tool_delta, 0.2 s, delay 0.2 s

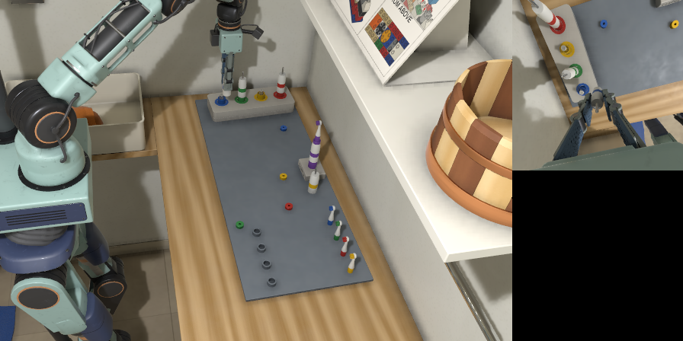R -24 968 1391, -1 100 -1, 23 -1 -97, 23. Base. Camera 1132, 4 69 72, 100 -6 0

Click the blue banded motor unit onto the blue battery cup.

R496451524501501500486 B500500500
